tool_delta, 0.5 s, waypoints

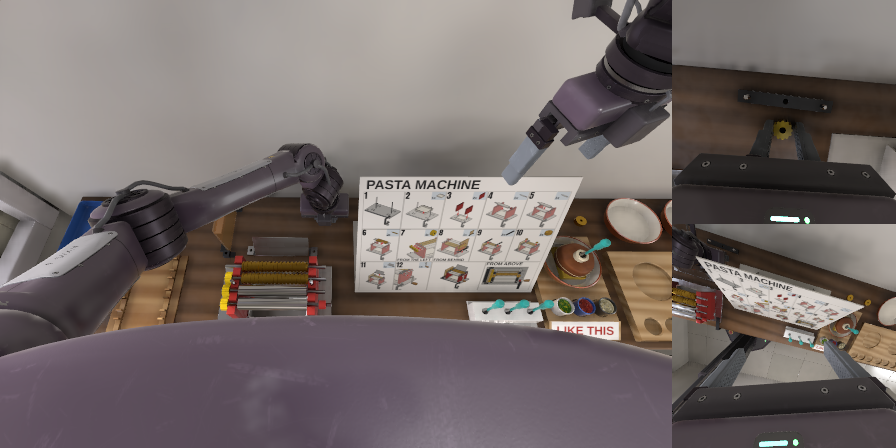R 276 330 258, 0 100 0, 94 0 34, 110. L -27 752 398, 0 98 17, 100 0 -1, 29. Base. Head 0 63. Camera 767, 0 89 45, 100 0 0

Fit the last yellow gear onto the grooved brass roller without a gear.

R500500500 L501499487500500500471 B500500500
